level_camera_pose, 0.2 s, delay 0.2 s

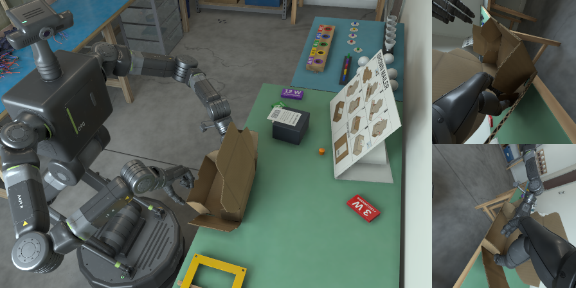R -175 906 701, 40 91 -12, 28 0 96, 49, tips 15 15 125, 23 79 126, 7 79 125, -10 40 66, -21 39 60. L 13 991 875, 61 77 -18, 28 0 96, 0, tips 14 -39 124, 23 -52 124, 6 -51 124, -10 -43 56, -22 -42 51. Base. Camera 1825, -6 70 71, 100 9 0
R456727425540591488528500596049t500500500i500500500m500500500r500500500l500500500 L503748469561577482528500596000t500500500i500500500m500500500r500500500l500500500 B500500500

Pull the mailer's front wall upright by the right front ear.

R458731426545588487528500596040t500502500i500498500m500498500 L503750469559579482529500596000t505474489i497510496m500506498l501501501
